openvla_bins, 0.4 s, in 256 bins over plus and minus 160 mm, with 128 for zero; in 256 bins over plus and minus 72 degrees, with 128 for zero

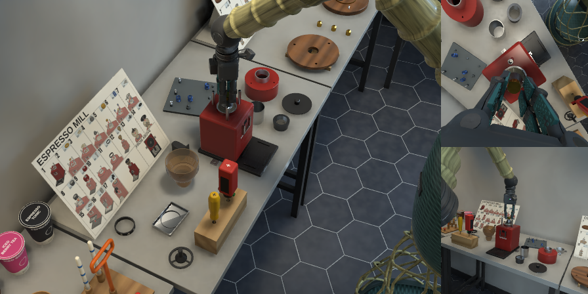R 18 -159 1752, 0 65 76, 14 75 -64, 29. Base. Camera 1452, 0 -66 -75

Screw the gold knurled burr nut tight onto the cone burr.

128 128 128 127 77 68 66 128 128 128
